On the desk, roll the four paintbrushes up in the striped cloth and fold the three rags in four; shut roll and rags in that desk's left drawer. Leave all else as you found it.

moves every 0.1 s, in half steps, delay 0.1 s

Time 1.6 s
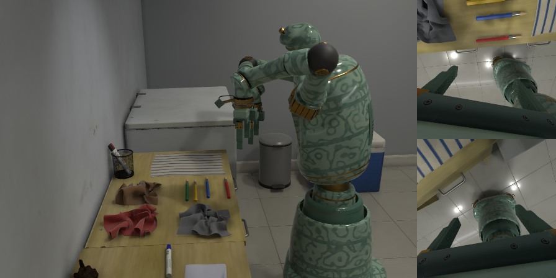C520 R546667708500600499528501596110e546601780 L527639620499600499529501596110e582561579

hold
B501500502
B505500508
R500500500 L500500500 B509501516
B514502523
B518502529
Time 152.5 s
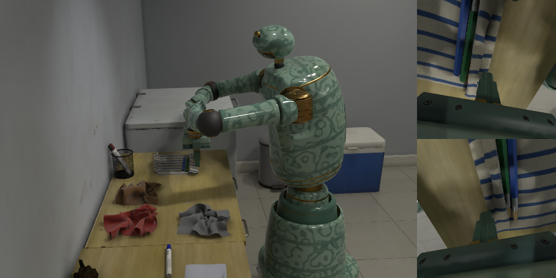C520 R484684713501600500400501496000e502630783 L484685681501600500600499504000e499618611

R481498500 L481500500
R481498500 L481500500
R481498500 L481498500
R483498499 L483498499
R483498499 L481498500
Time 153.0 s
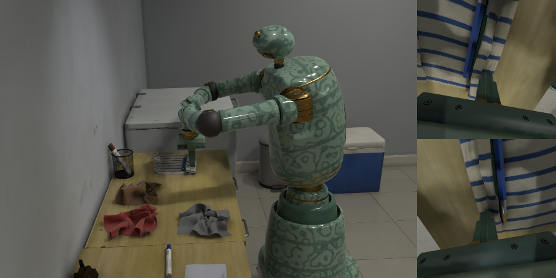C520 R479684713501600500400501496000e502630782 L479685680501600500600499504000e499618612

R480500498 L481498500
R481500500 L481500500
R481498500 L481500500
R481498500 L481498500
R481498500 L480498498
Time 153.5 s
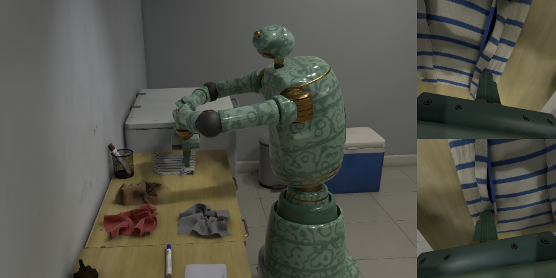C520 R474684712501600500400501496000e501630780 L473685680501600500600499504000e499619613

R481500500 L480500498
R480500498 L481500500
R480498498 L481498500
R481498500 L481498500
R481498500 L481498500
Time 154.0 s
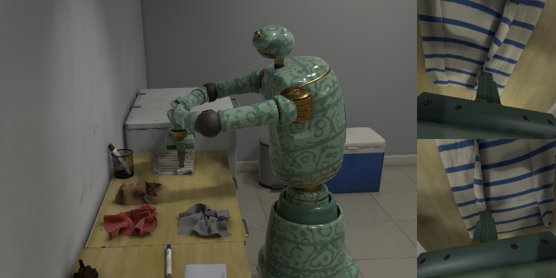C520 R468684712501600500400501496000e500630777 L468685680501600500600499504000e499619615

R486500499 L486500499
L493500500
hold
hold
hold
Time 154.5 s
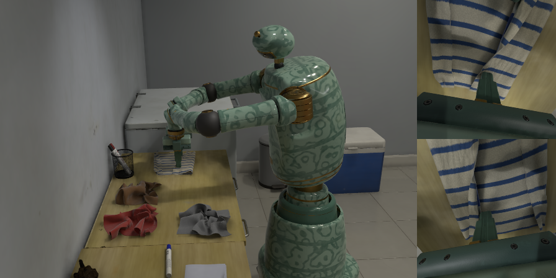C520 R466685712501600500400501496000e499630776 L465685680501600500600499504000e499620617

R510486508
R521474515
R528480515
R535496511
R536500508
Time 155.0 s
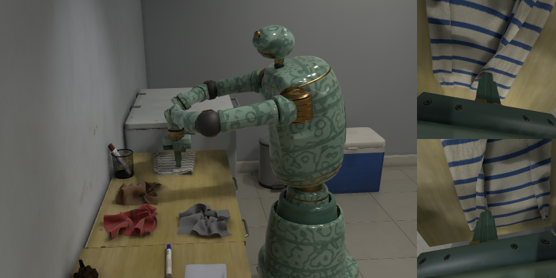C520 R470681715500600500400500496000e500628780 L465685680501600500600499504000e499620617

R536500508e512506519
R537500507
R535502507
R522506505
R508512502
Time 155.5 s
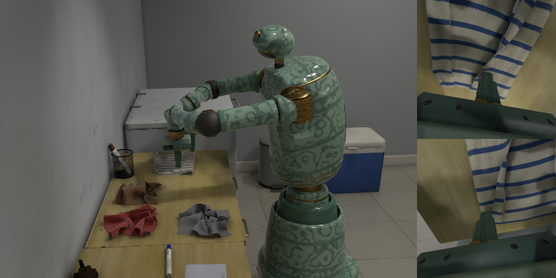C520 R479682717500600500400500496000e503629785 L465685680501600500600499504000e499620617

R503514501
R500514500
R493508500
R486502499
R480498498
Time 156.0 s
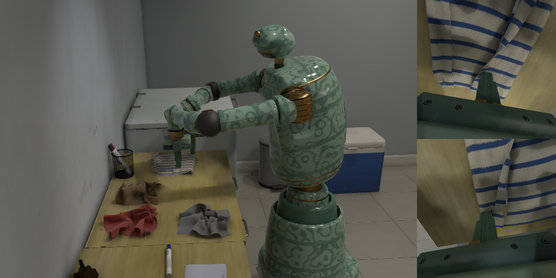C520 R479685717501600500400501496000e504631785 L465685680501600500600499504000e499620617

R480498498
R480498498
R481498500
R481498500
R479498501
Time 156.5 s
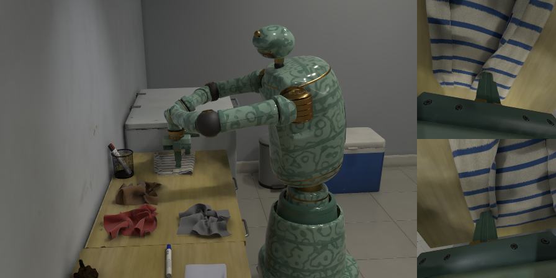C520 R473685717501600500400501496000e503631783 L465685680501600500600499504000e499620617

R480500498
R480500498
R481500500
R482498502
R486504499
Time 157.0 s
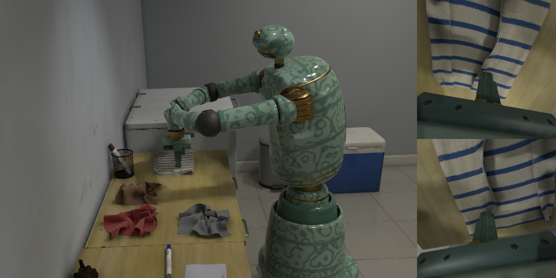C520 R467685717501600500400501496000e502631781 L465685680501600500600499504000e499620617

R492508498
R497510499
R496514500
R488514500
R481514500
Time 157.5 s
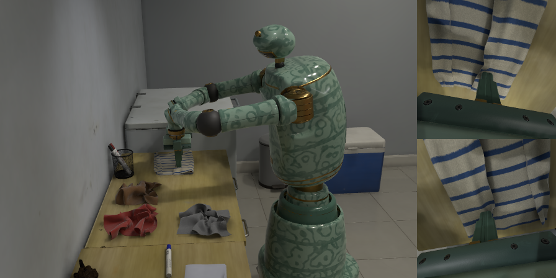C520 R465686716501600500400501496000e501631779 L465685680501600500600499504000e499619617

R477514500
R476514503
R476514503
R478514502
R485514502
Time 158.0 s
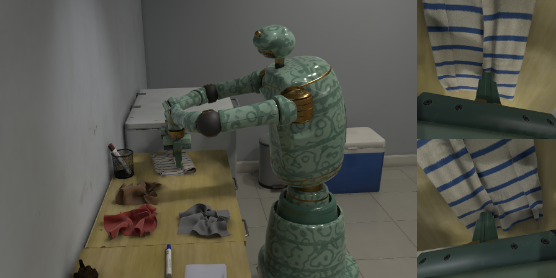C520 R459686716501600500400501496000e500631776 L465685680501600500600499504000e499620617

hold
hold
hold
hold
hold
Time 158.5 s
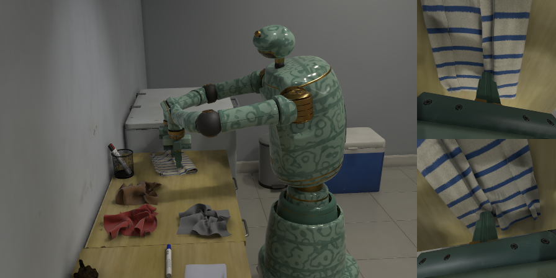C520 R458686716501600500400501496000e500631775 L465685680501600500600499504000e499620617

hold
hold
R502498503 L499488498
R502484503 L499474498
R501470502 L499468498
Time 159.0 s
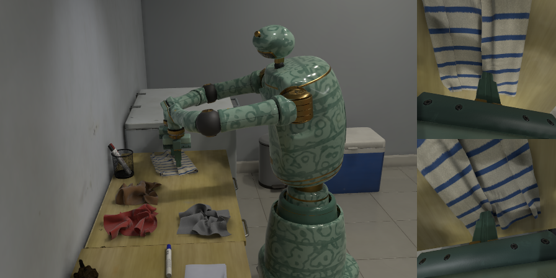C520 R458685716501600500400501496000e499631775 L465684680501600500600499504000e499619616

R500464500501500502510 L498470497499500503510
R485470502500500507500 L484476489500500507500
R467480504500500512516 L466482483500500512514
R457484503499500514500 L460486480499500514500
R459484502501500516510 L459486479501500516510
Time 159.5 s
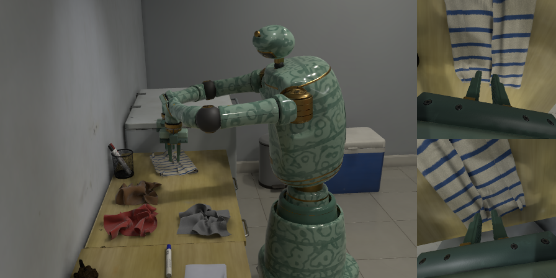C520 R453678717495600500400495496020e499627776 L460677677495600500600505504021e499615615

R459484502501500516500 L460484478501500516500
R463486501499500514500 L464486480499500514500
R478492502499500510500 L478490488
L492496495499500503500
hold
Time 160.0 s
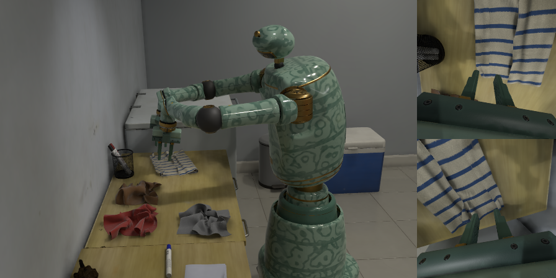C520 R444675717483599500401483496030e498627774 L451674672484599500599516504031e499614611

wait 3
L503500501
hold
L503500501
hold
hold
R499508494501492506495 L504512507502494508495
R495518489503484512500 L507524512504486514500
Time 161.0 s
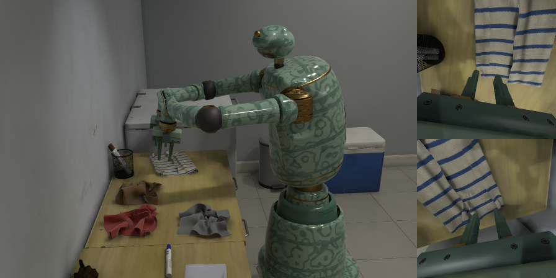C520 R444675717483599500402483496030e498627774 L451674672484599499599516504031e499614611

R496524486504482514495 L508530514504482514495
R496524486505482516500 L507530515504482514500
R496524486503482517495 L508530516503482517495
R497522488502482515500 L508528514502484515500
R497518495504490510495 L505522509504490510495
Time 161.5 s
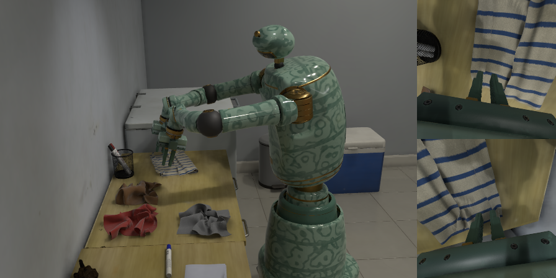C520 R443681714470595499406471480015e500633774 L453682676470595499594529520016e499618611

R499516498 L501516502
R499516498500500500497 L500514500500500500497
R500514500 L499512498
R494508499500500500497 L492508498500500500497
R486502497 L485502495
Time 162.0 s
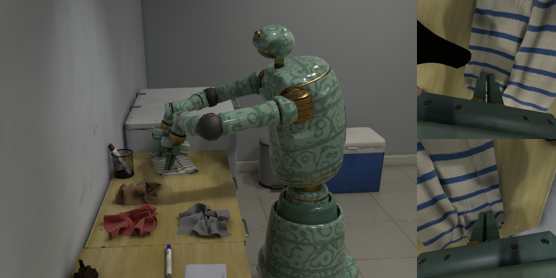C520 R442686713467594499409467475004e500636774 L453687677467594499591533524005e500621612

R482498494 L482498494
R482498494 L480498494
R482498494 L481498495
R482498494 L481500495
R484498493 L481500495
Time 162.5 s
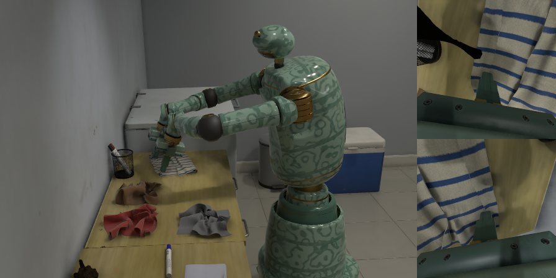C520 R437687712467594499409468475000e499636770 L448687676467594499591533524000e500622613

R483498496 L480498494
R483498496 L480498494
R482498494 L480498494
R482498494 L480498494
R482498494 L481498495
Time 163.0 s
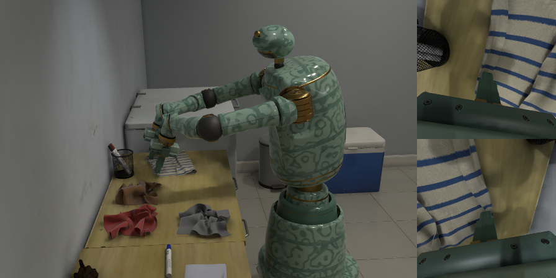C520 R432687710467594499409468475000e498635766 L442688674467594499591532524000e499623614

R482498494 L481500495
R483498496 L480500494
R485498495 L480498494
R482498494 L480498494
R482498494 L480498494
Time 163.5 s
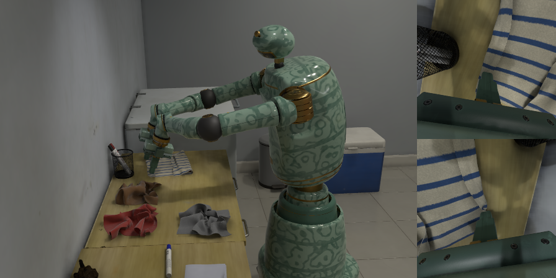C520 R428687709467594499409468475000e497634761 L437688672467594499591532524000e499624617

R485498495498500501510 L482498494501500502510
R493488500 L489488497
R503476505500500500517 L497476499500500500520
R507470507 L501472502
R509472506 L501474502
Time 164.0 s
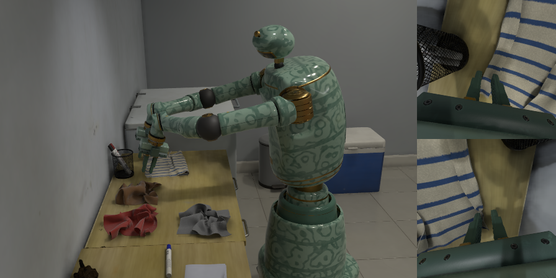C520 R425684708467594499409467476020e496633759 L433685671467594499591532524020e499623618

R505482504 L502484499
hold
hold
hold
R536498501499506491495 L533496503499506491495
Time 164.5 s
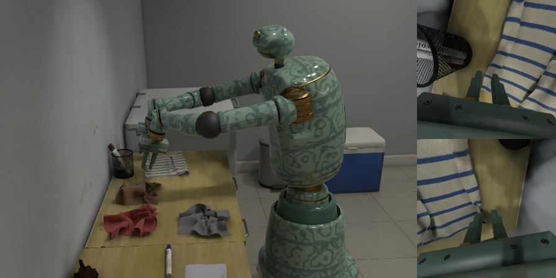C520 R425680709467594499409467475020e496631761 L433682671467594499591532525020e499621617

R571498501498512482500 L564494508498512482500
R584496500498514478495 L578492508498514478495
R584496500499514475500 L580494507497514476500
R583496501499514475497 L577496507497514476500e500484488
R584496500500514477500 L577496507499514475497
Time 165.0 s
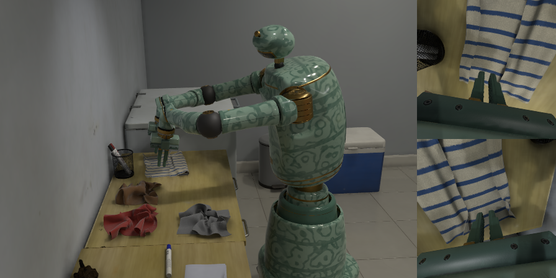C520 R444680709483599500402483486006e497631766 L450681673483599500598517514010e499620613

R584494500500514477497 L578492508499514475500
R580496500500512477500 L572494507498512478497
R550506502499508484500 L548506506498508485500
R522518501 L521516504
R507522500 L508520502501500497500
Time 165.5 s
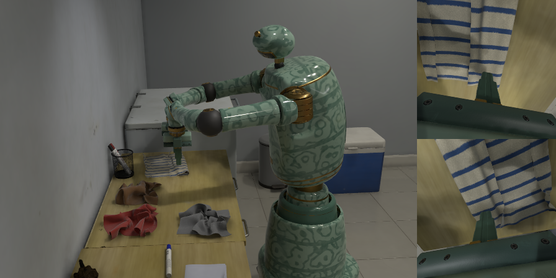C520 R461680709500600501400500496000e498629772 L466681675500600500600500504000e499617611

R504520500 L506518501
R503512501 L506510501
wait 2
R502498499
L500500500
R502500499
hold
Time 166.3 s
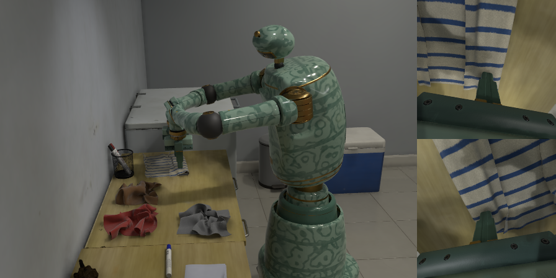C520 R462684709500600501400501496000e498632772 L467684676501600500600499504000e499620612

R501502502 L502502499
hold
R500502500
R502500499 L503500501
R512500500 L508502502
